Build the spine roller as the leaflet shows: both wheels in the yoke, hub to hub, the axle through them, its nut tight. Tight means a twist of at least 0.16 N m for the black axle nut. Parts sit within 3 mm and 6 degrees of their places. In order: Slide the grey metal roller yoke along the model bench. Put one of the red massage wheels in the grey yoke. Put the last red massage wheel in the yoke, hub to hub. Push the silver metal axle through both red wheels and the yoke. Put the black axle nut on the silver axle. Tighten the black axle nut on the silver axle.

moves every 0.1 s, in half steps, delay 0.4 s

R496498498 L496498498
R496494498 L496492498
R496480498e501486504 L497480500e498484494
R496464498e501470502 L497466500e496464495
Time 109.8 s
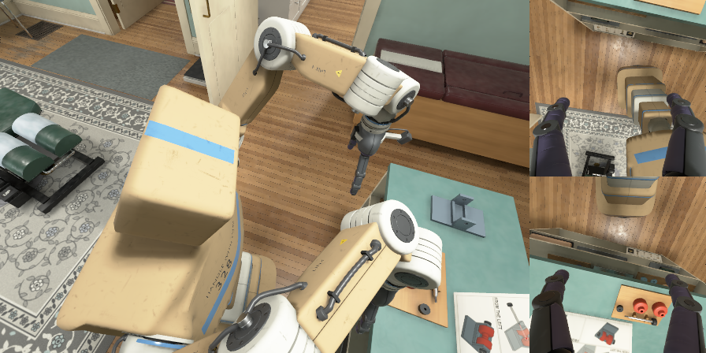C555 R555644276500600500515500599126t500426646i500574647e504575248 L562628348500600500485500401126t500575646i500426647e511564375

R497452500e499460506 L496452498e495454494
R497446500e497458512 L496444498e491454484
R496446498e497460510 L496444498e492454486
R496450498e499460506 L497450500e496456491
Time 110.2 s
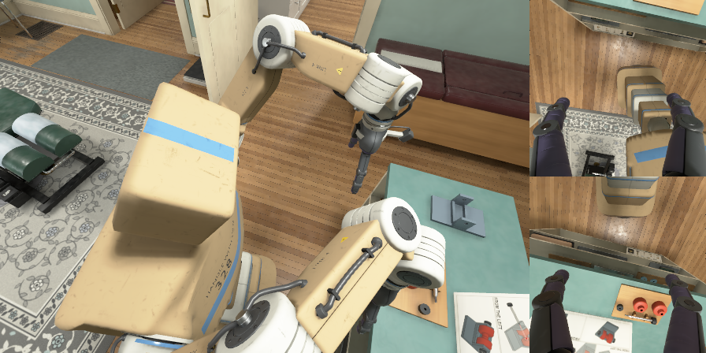C555 R555641276500600500515500599126t500426646i500574647e503574248 L562625348500600500485500401126t500575646i500426647e510562374

R496456498e501462504 L497454500e498458494
R497458500e502464503 L497456500e499458496
R497456500e502462503 L498456497e499456496
R498458497e504462502 L496458498e499456498
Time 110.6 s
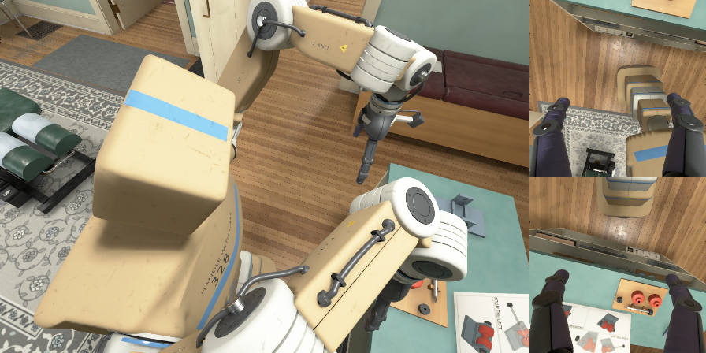C555 R555631276500600500515500599126t500426646i500574647e502564250 L562614348500600500485500401126t500575646i500426647e508551373

R498468497e508466497 L497468500e504460505
R496482498e506478495 L499480498e505474504
R496494498
R496498498
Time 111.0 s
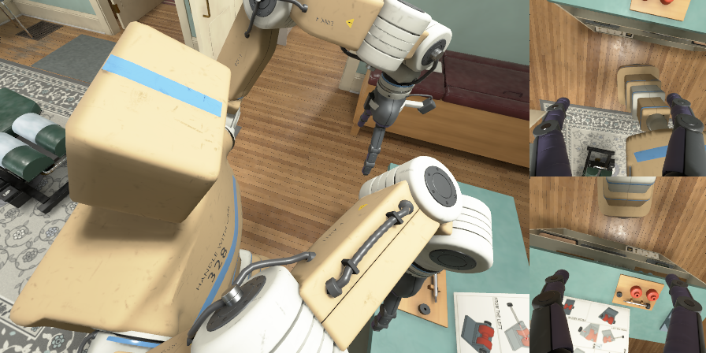C555 R555621276500600500515500599126t500426646i500574647e502555250 L562605348500600500485500401126t500575646i500426647e507542372

hold
hold
hold
hold
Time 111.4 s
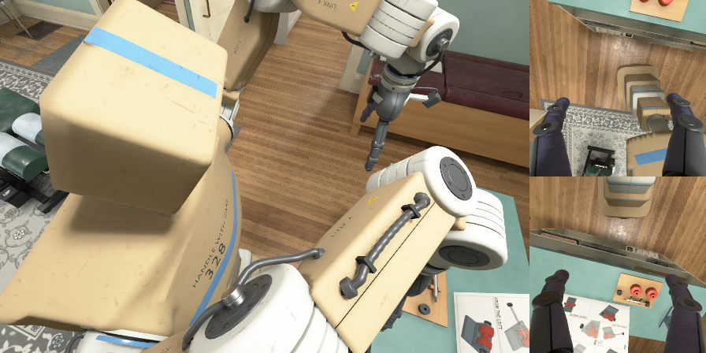C555 R555619276500600500515500599126t500426646i500574647e503550249 L562603348500600500485500401126t500575646i500426647e507536373

Re492492499
Re483484497
Re483484497
Re486488498
hold
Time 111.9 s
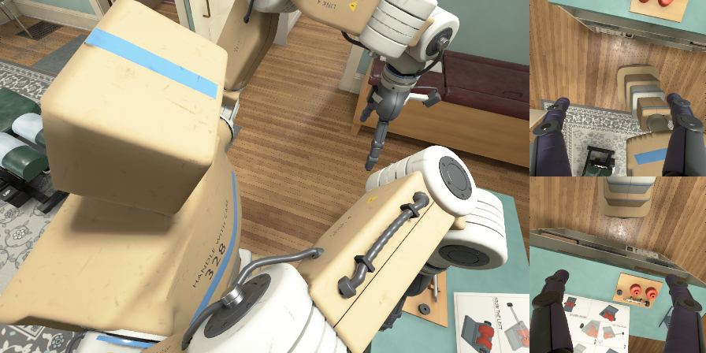C555 R555618276500600500515500599126t500426646i500574647e503550249 L562602348500600500485500401126t500575646i500426647e507536373

hold
hold
B501502499
B505506498
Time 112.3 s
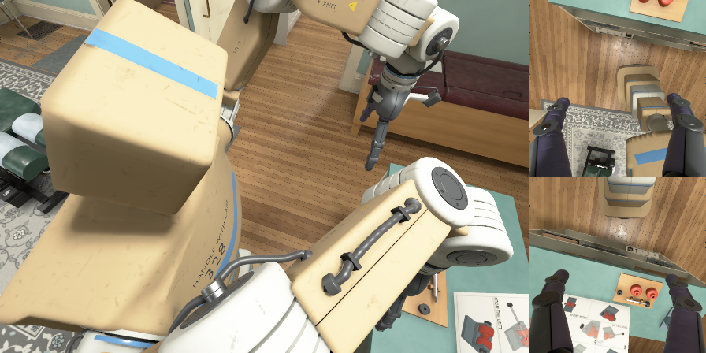C555 R555619276500600499515501599126t500426646i500574647e499546249 L562602348500600500485500401126t500575646i500426647e507536373

B511513495
B518520492
B523527489
B528533487
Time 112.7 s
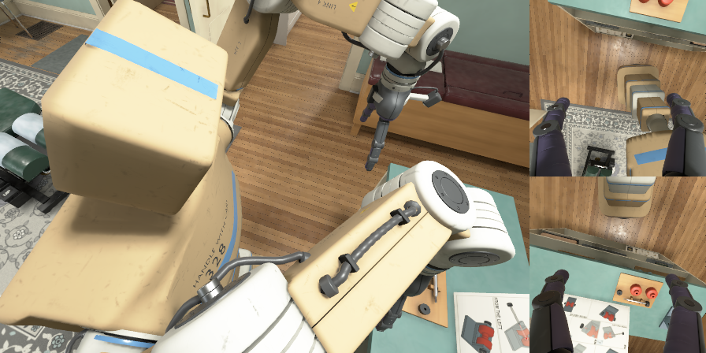C555 R555618276500600500515500599126t500426646i500574647e498546249 L562602348500600500485500401126t500575646i500426647e507536373

L496498505 B533538486
B537542484
B541547482
B543549481
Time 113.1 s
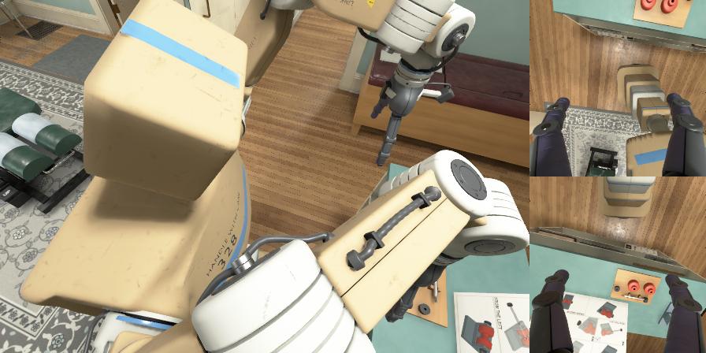C555 R563619280500600500517500598126t500426646i500574647e506546255 L571602352500600500483500402126t500575646i500426647e517536378

B545551480
B545551480
B546553479
B544551480
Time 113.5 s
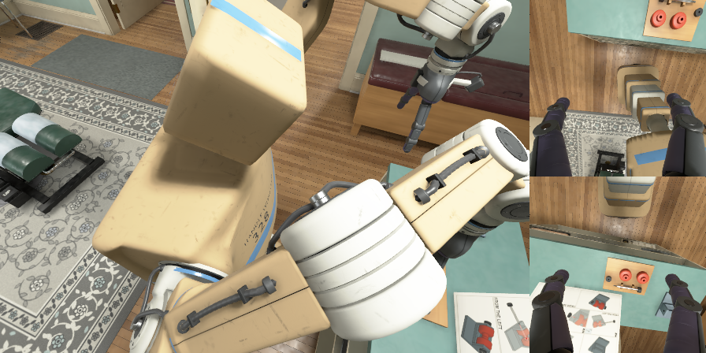C555 R579618291500600500522500598126t500426646i500574647e521546267 L591602362500600500478500402126t500575646i500426647e538536391

B542548481
B539545482
B536542484
B532537486
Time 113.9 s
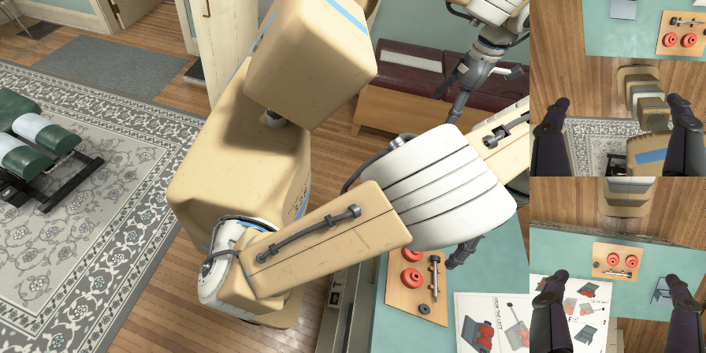C555 R601618302500600500528500596126t500426646i500574647e541546282 L617602373500600500472500404126t500575646i500426647e566536405

B527531488
B522525490
B517519492
B510511495
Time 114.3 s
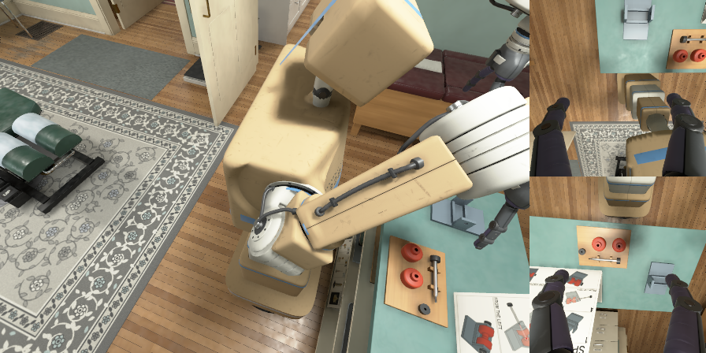C555 R621619311500600500533500594126t500426646i500574647e560546294 L641602381500600500467500406126t500575646i500426647e591536415

B504505498
hold
hold
hold
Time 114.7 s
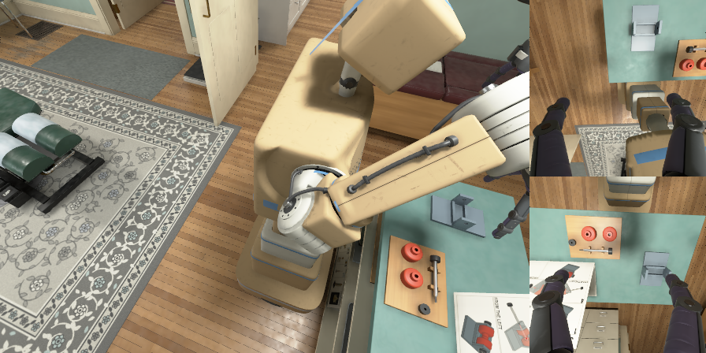C555 R632619316500600500536500593126t500426646i500574647e570546300 L655602385500600500464500407126t500575646i500426647e605536421

hold
hold
hold
hold
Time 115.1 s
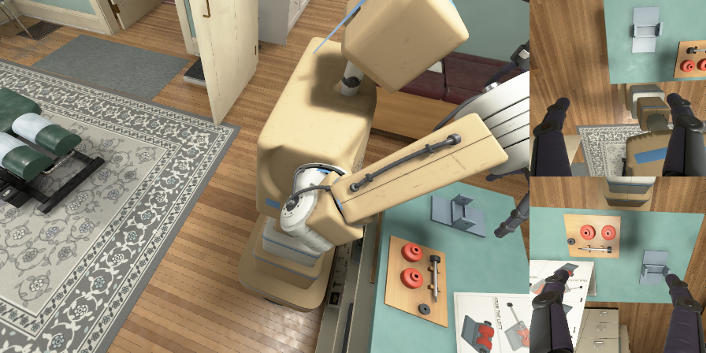C555 R633618316500600500536500593126t500426646i500574647e572546301 L655602385500600500464500407126t500575646i500426647e607536422

hold
hold
R494504495509514499500t500505500i500494500 L497504500501474494500e518508504
R491512491516528496500t500512500i500488500 L496510498500446490500
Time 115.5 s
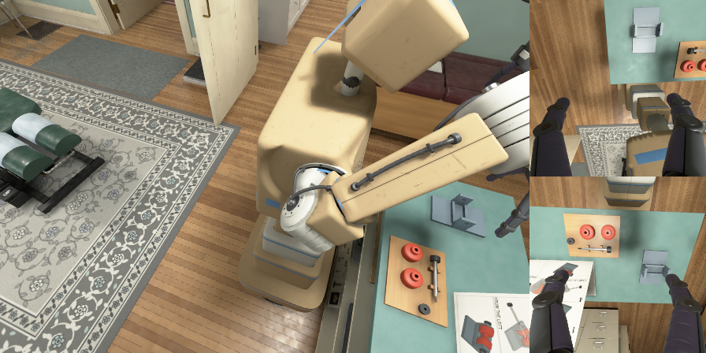C555 R633618316500600500536500593126t500426646i500574647e572546301 L656602385500600500464500407126t500575646i500426647e607536421

R486518488525536494500i500489500 L494516495501428487500
R482522486530540493500t500510499i500490499 L491520491498416487500
R476524483531536492500t500507500i500489500 L492522486494410485500e522514514
R471524484530528491500t500506500i500489500 L494528482491406484500e522514506
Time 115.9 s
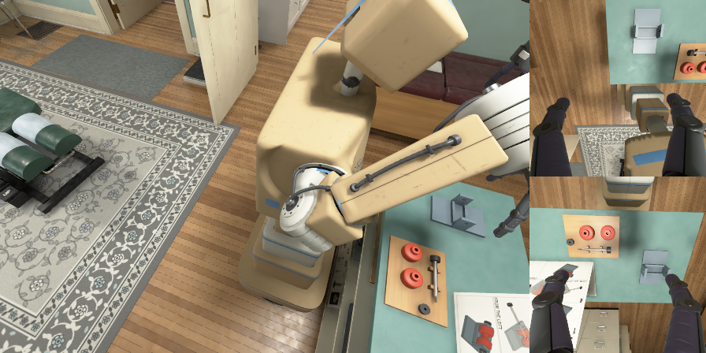C555 R633619316500600502540498592126t500427646i500572647e572546299 L656603385501600500471500404126t500575646i500426647e608536422

R466528480528514487500t500505500i500488500 L494534477488406484500e523516498
R462534475520500483500t500506500i500490500 L496540474485408486500e526518491
R461546469514486478500t500507500i500496500 L501550467482410486500e524518482
R462552468506470474500t500508500i500496500 L505556462481414487500e530522473
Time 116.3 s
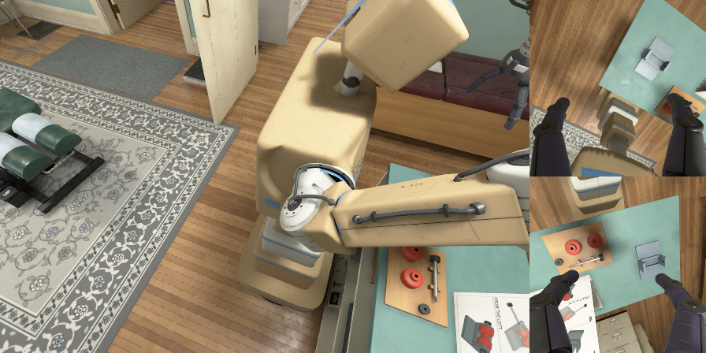C555 R630624314508598521562479576101t500441646i500558647e570549276 L656607383511599502529498404126t500575646i500426647e613539427

R464560464495454469500t500503500i500499500 L508568457477414489500e541536468
R465568461486442463500t500503500i500487499 L513580453473414490500e549548465
R469572463481432460500t500501500i500499500 L518590453469416488500e550556464
R473574465476424460500t500503500e486558456 L518596450466418487500e551564461
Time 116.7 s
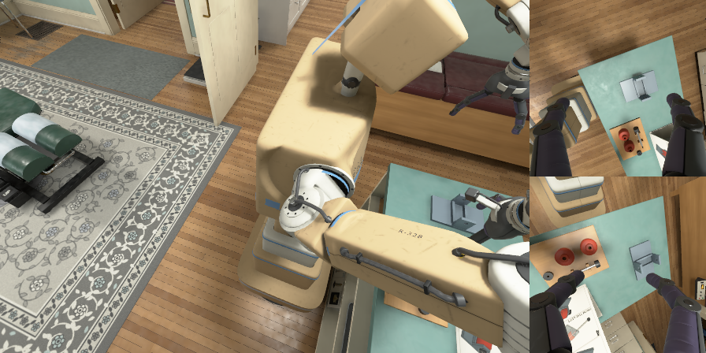C555 R624632309520591535559460570082t500448646i500546647e561557254 L656617377520598503582484445126t500575646i500426647e618542426

R478578469474420460500t500503500e493574456 L519600447460418489500e549572462
R483578473472422458500e493574463 L519602447455420488500e545576463
R488576477474426460500e493572470 L515598449452422488500e542586470
R491574477473430463500e492564476 L512592455449424490500
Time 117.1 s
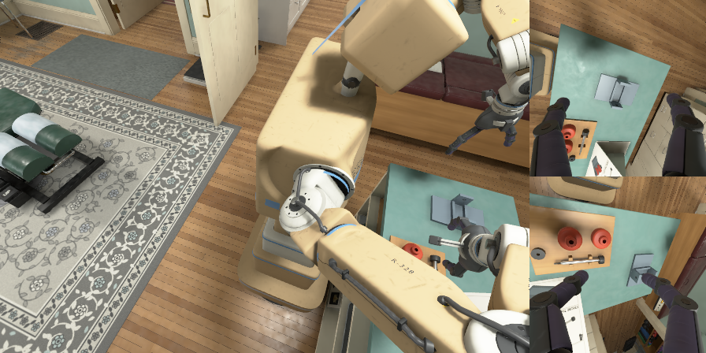C555 R617647301529587539514456588070t500453646i500539646e554565242 L659634367528596500596472508126t500575646i500426647e627551418

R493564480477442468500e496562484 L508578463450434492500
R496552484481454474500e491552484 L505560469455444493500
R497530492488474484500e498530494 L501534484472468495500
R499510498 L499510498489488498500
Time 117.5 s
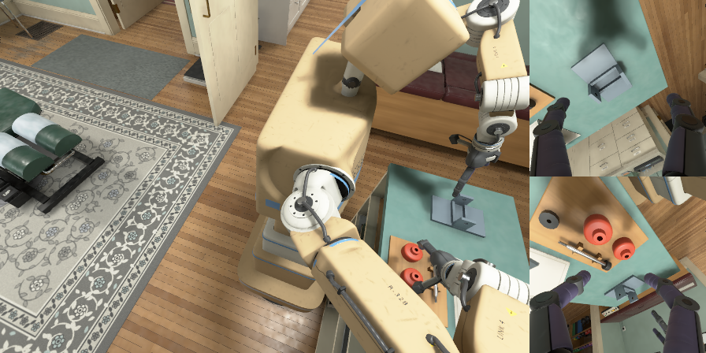C555 R614664294532586540453478585072t500455646i500544647e552581234 L664656355538592491571478567126t500575646i500426647e637567410

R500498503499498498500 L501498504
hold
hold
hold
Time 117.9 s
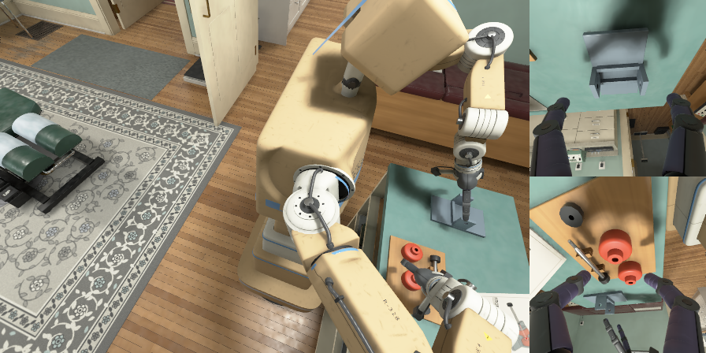C555 R613676290534585540424500566072t500455646i500544647e550591231 L665669348548586481538500593126t500575646i500426647e641580406

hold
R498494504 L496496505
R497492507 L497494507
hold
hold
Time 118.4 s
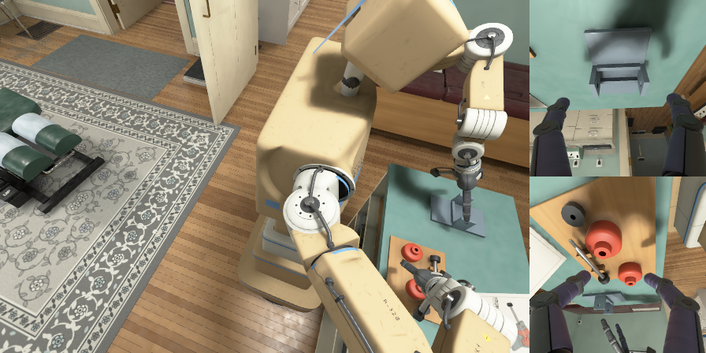C555 R613676290534585540424500565072t500455646i500544647e550591231 L666669348548586481537500593126t500575646i500426647e641580406

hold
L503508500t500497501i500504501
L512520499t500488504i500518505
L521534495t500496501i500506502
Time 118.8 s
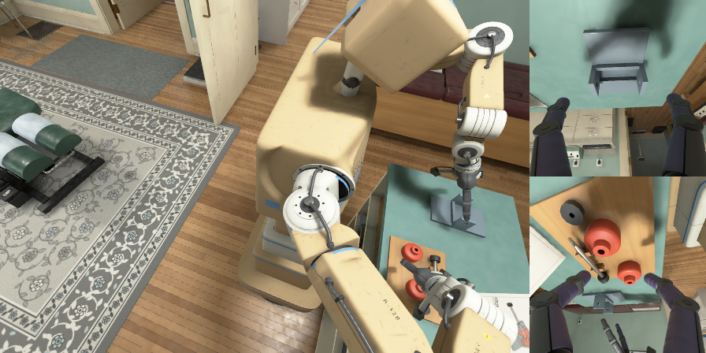C555 R613675291534585540424500565072t500455646i500544647e550590231 L666669348548586481537500593126t500575646i500426647e641580406

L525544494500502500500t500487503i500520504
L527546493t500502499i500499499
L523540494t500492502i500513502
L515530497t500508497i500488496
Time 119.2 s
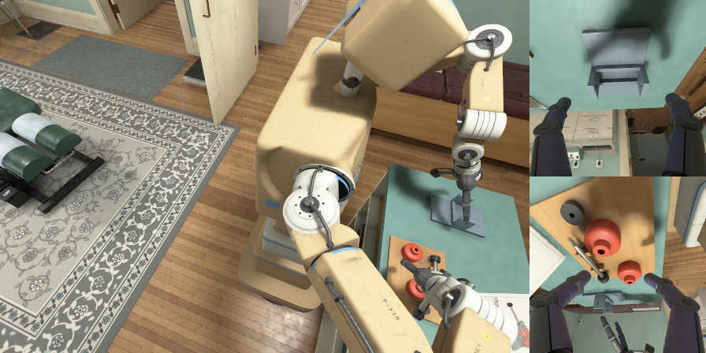C555 R613675291534585540424500565072t500455646i500544647e550590231 L667671348548586481537500593124t500571647i500431648e641582406

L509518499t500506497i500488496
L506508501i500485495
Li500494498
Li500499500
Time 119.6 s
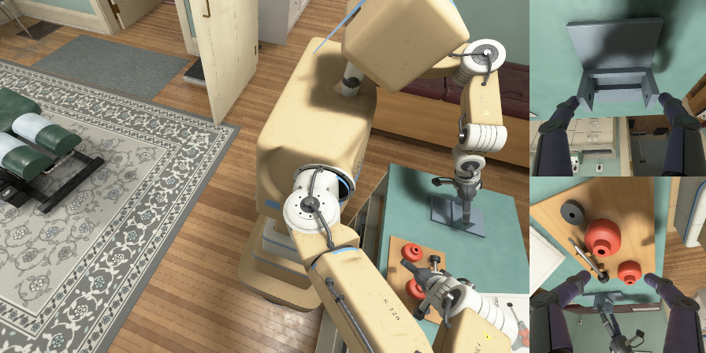C555 R613675291534585540424500565072t500455646i500544647e550590231 L673681346547586481538500592108t500565649i500440650e642590404

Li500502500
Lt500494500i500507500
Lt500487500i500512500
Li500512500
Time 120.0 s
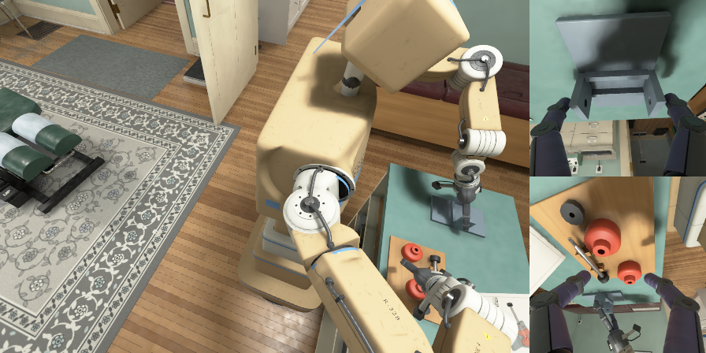C555 R613675291534585540424500565072t500455646i500544647e550590231 L674684345548586481538500592125t500570646i500428646e642592403

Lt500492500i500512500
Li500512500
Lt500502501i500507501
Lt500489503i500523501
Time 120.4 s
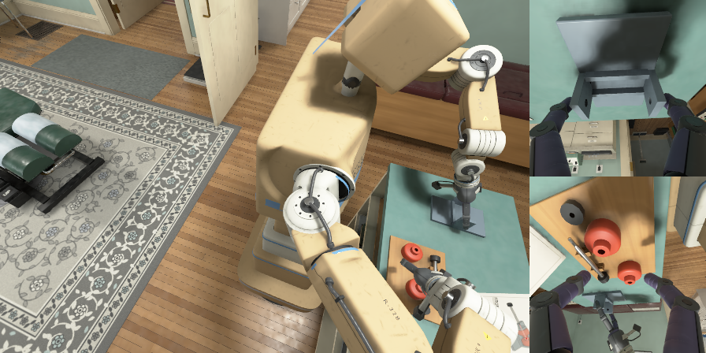C555 R613675291534585540424500565072t500455646i500544647e550590231 L674684345548586481538500592108t500562646i500438647e642592403

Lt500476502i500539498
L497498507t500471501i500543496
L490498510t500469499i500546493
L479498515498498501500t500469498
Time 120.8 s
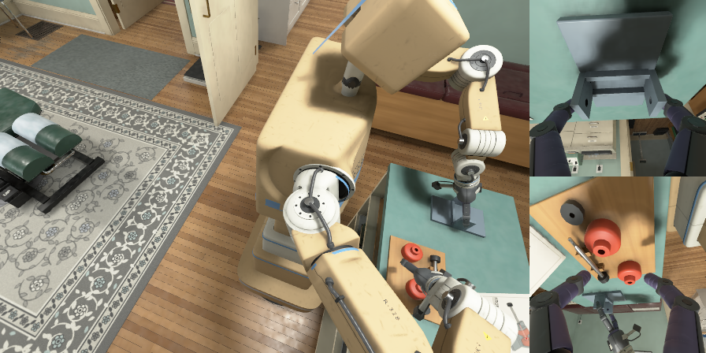C555 R613675291534585540424500565072t500455646i500544647e550590231 L674684345548586481538500592101t500561646i500443646e642592403

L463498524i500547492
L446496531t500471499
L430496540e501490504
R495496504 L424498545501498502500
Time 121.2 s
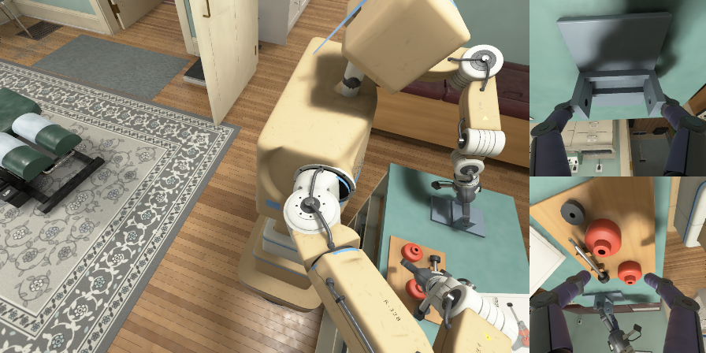C555 R613675290534585540424500565072t500455646i500544647e550590231 L674683345548585481538500593097t500558647i500444647e643592404

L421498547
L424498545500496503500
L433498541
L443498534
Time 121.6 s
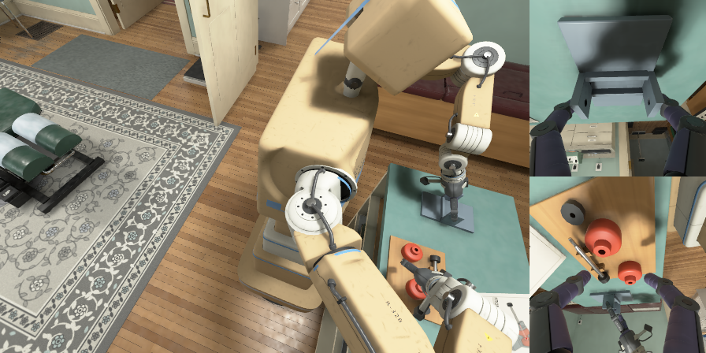C555 R613675290534585540424500565072t500455646i500544647e550590231 L664683351549585480537500593097t500557647i500444646e643590405

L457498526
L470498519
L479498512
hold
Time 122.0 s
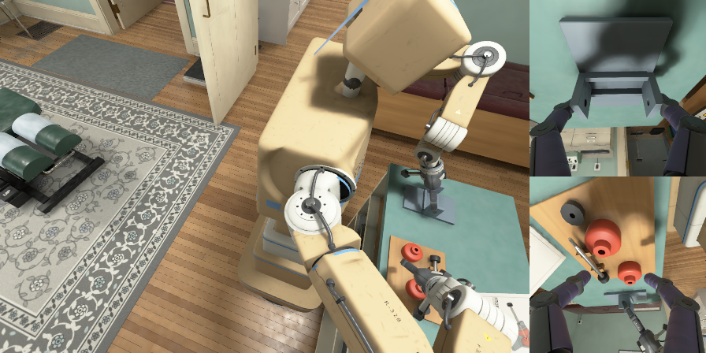C555 R613675290534585540424500565072t500455646i500544647e550591231 L652683358549585481536500593097t500557647i500444646e642590404

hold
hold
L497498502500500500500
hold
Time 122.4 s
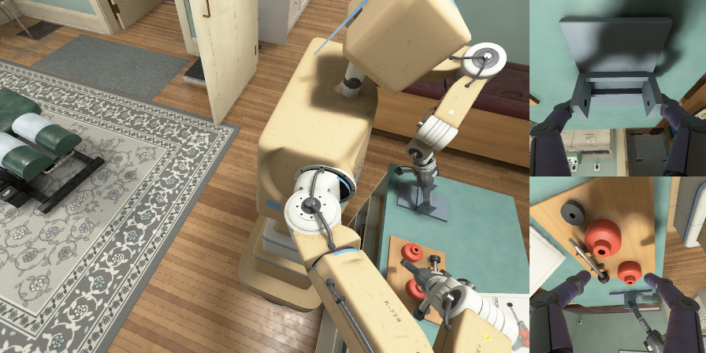C555 R613675290534585540424500565072t500455646i500544647e550591231 L648684360549585482536500593097t500558647i500444646e642589402

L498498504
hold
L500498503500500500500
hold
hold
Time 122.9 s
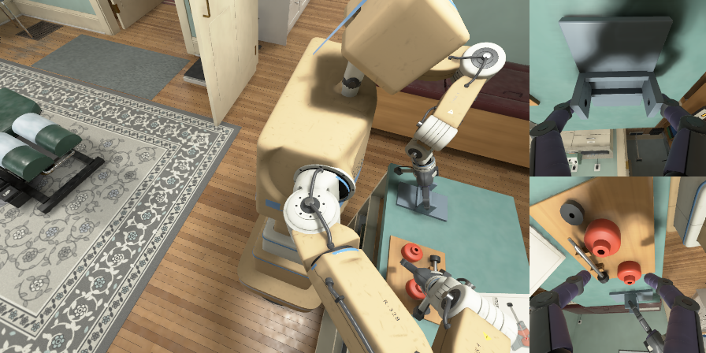C555 R613675291534585540424500565072t500455646i500544647e550591231 L648683360549585482536499593097t500558647i500444646e641590402

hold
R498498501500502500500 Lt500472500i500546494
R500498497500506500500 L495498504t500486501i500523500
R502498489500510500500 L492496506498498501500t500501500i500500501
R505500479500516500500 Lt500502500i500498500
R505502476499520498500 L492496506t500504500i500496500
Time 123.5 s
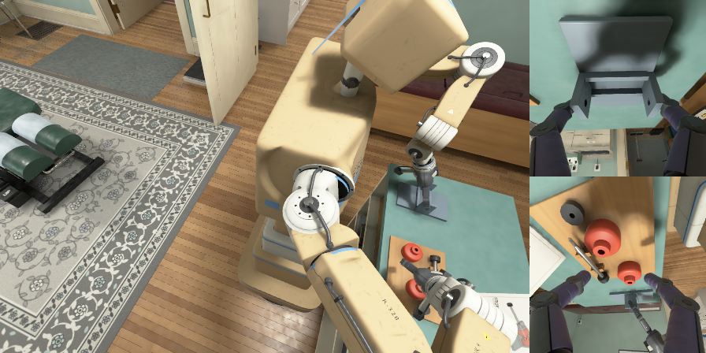C555 R613675290534585540424500565072t500455646i500544647e550591231 L648684360549585482536499593097t500558647i500444646e642590402

R503502480499518498500 L494488505t500508500i500491500
R502500486500514500500 L495476504t500509499i500491500e494474499
R503498493500508500500 L498458501498502501500t500505499e488446504
L495444496500506500500t500501500i500499500
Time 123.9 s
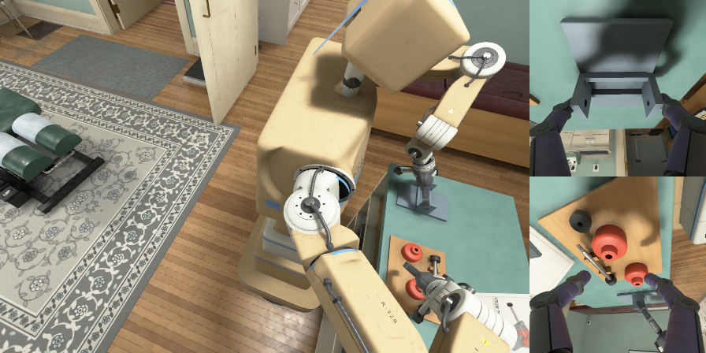C555 R614676287538585537431500572072t500455646i500544647e549591230 L647683360548586482535500594103t500560646i500441646e642590402

L483442480499514498500
L472452461496522498500
R498498501 L460470438496530498500
L448484417495536496500
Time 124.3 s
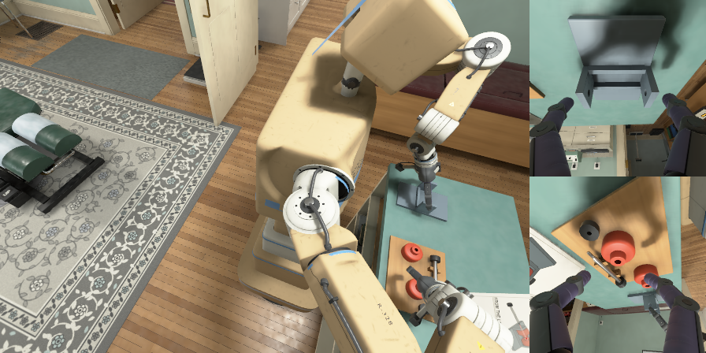C555 R615676284541585534437500578072t500455646i500544647e547592229 L647677360548585481536501593121t500569646i500431646e640583402

L438494404491540494500e479512451
L438500404490540493500e483524453
L439508406491540491500e487542455
L444516405490538490500e487548458
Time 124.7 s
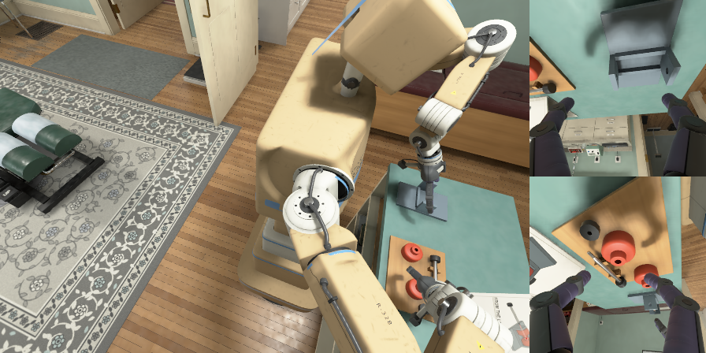C555 R615676284541585534437500578072t500455646i500544647e547592229 L640669349545584470553502585119t500568646i500432646e637576401

L455524414489534491500e489548464
L463528425489530491500e492544476
L475524449493522493500
L486514471495514496500
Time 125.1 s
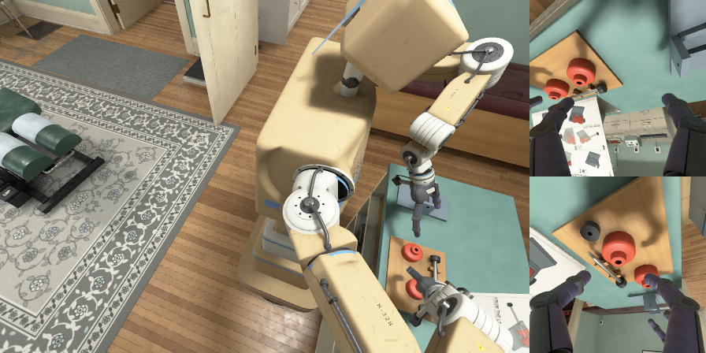C555 R615676284541585534437500578072t500455646i500544647e547592229 L627670328539580454575502566119t500568646i500432646e633581389

L493506487
L497500500497502500500
hold
hold
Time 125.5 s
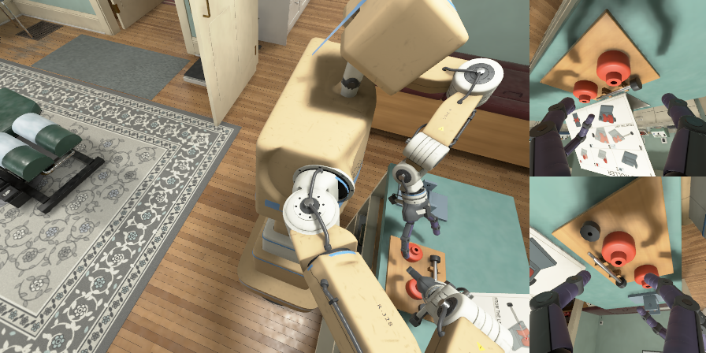C555 R615676284541585534437500577072t500455646i500544647e547592229 L621676313533575443586500551119t500568646i500432646e630589383

R500512503 L500500503t500494500i500507500
R500528503 L500502503t500487500i500513500
R500546503 L500504503i500512500
R498554504 L500506503i500512500
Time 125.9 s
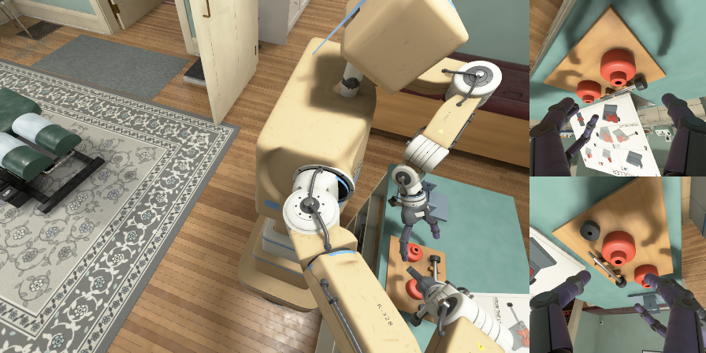C555 R615676284541585534437500577072t500455646i500544647e547592229 L620676311532574441587501549119t500568646i500432646e630591383

R497544502 L498508504t500496499i500512500
R497530502498502501500e504528502 L498508504t500497500i500511500e505518504
R498514504 L498508504t500495500i500505500e509524506
R500502503 L500508503t500492500i500503500e507524507
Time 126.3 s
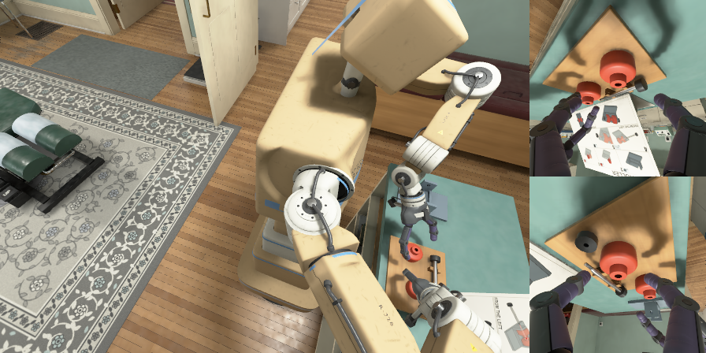C555 R615684284541585534437500577072t500455646i500544647e549596230 L620677311532574441587501549095t500556646i500444646e630591383

L500508503t500500501i500505500e505518504
L498508504502500499500t500492500i500519498e503516500
L498510504t500498500i500501500e498514501
L500516503t500496499i500496500e502514499
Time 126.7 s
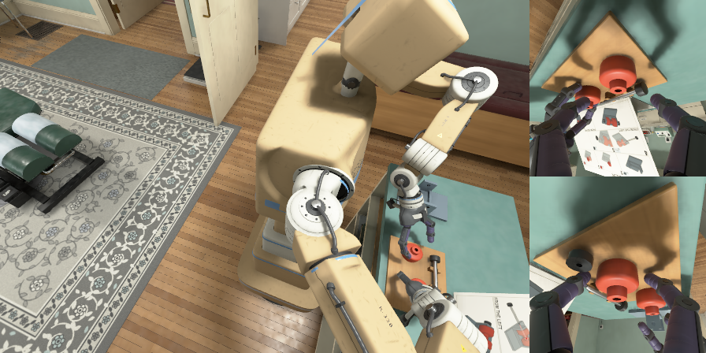C555 R615690284541585533437500578072t500455646i500544647e550601230 L620680312532574441587501549080t500551646i500455646e631595383

L500526503
L500534503t500499500e504536505
L498532504e506540508
L498522504e504534509
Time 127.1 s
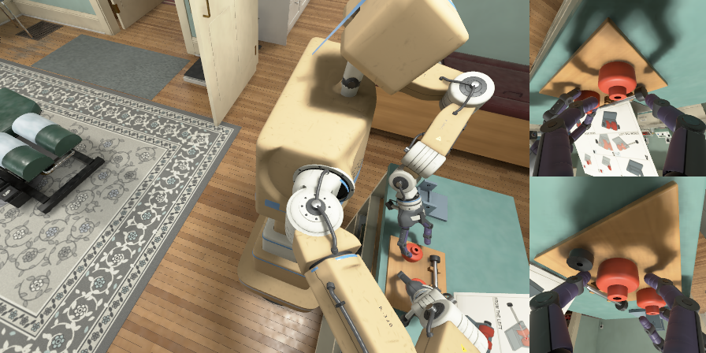C555 R615690284541585533437500578072t500455646i500544647e550601230 L620682312533575442587500549065t500545646i500464646e632598383

hold
L500500503
hold
hold
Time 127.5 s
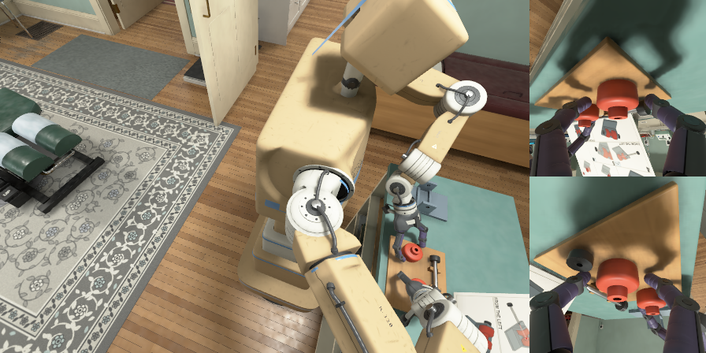C555 R615690284541585533437500578072t500455646i500544647e550602230 L620689312533575442587500549071t500545646i500457646e632605384

Rt500512500i500488500 Lt500488500i500512501
hold
Rt500512500i500488500 Lt500488500i500512500
Rt500512500i500488500 Lt500488500i500512500
Rt500505499i500492499 Lt500490498i500515497
Rt500515495i500476493 Lt500481494i500530491
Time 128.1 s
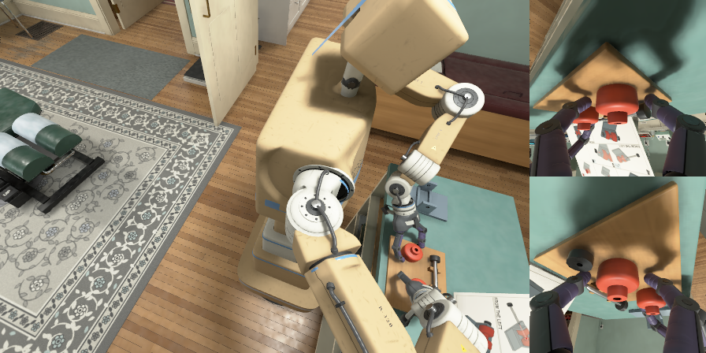C555 R615690284541585533437500578068t500457646i500542647e550601230 L621690312533575442587500549068t500542646i500458646e633607385

Rt500524491i500462485 Lt500473489i500542482
Rt500528490i500459483 Lt500473490i500541483
Rt500529490i500459483 L497492502t500471490i500542483
L497484502
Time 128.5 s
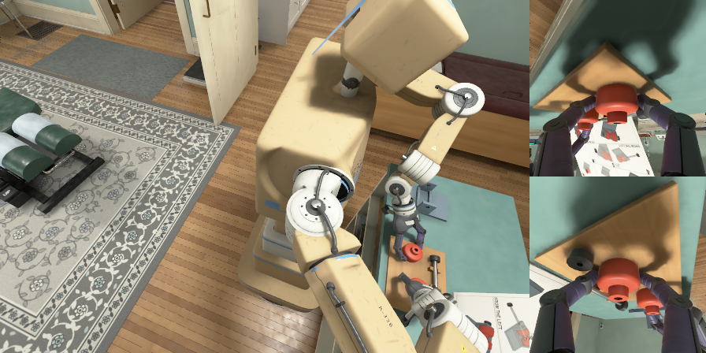C555 R615690284541585533437500578051t500467647i500535647e550601230 L621690312533575442587500549051t500533647i500465647e633607385

R498490501 L500466503
R498482501 L500446503
R500464503 L500430507498498501500
R498444504 L504426512496496505500e511448515
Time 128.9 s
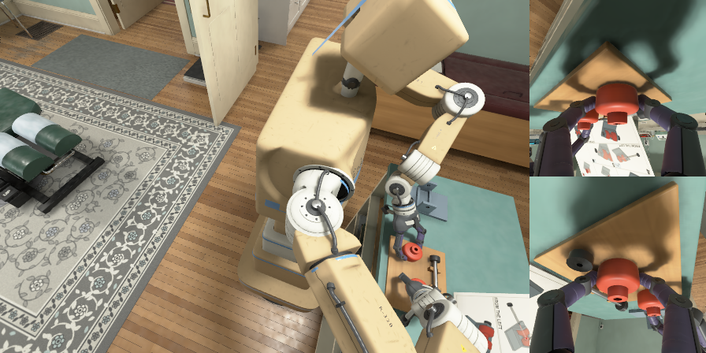C555 R615690284541585533437500578048t500468646i500533646e550602230 L620690312533575442587500549049t500532646i500467647e633607385

R500428507503502500500 L512432523493488515500
R504420516507506503500 L522446544488478528500
R513432532513518508500 L534464564482468543500
R524450554525534514500 L544480582477458556500
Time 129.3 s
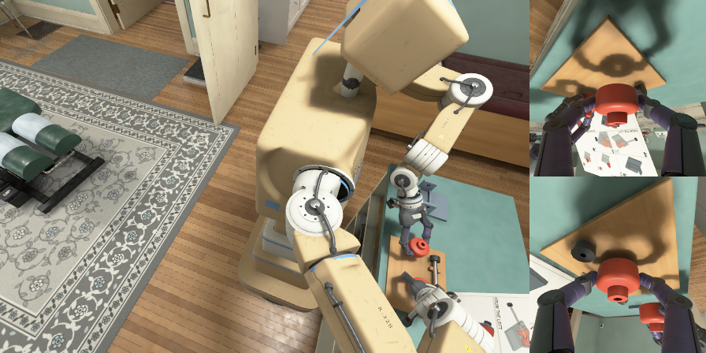C555 R615683284541585533437500578048t500468646i500533646e548598229 L621676313532574441587502550049t500532646i500467647e634598387

R532470575538548522500 L550490590477452564500
R538484586548560529500e558508525 L551494594479452567500e524534670
R539492592553566533500e560514528 L549494593483452569500
R540494597557568535500 L549494595484450571500
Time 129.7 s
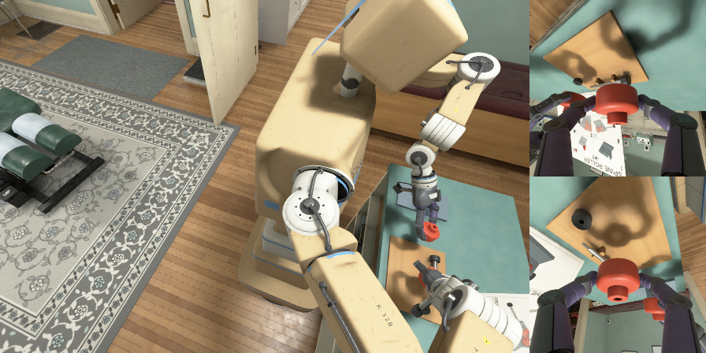C555 R617671288541584535446492583048t500468646i500533646e548592230 L626668322525575439573527563049t500532646i500467647e641595400

R542492596557566538500 L549494593487452571500
R543492597558564542500 L552494593491452573500
R542496596556560543500 L551496591495452572500e461500597
R542496593556560546500 L551494591498452573500
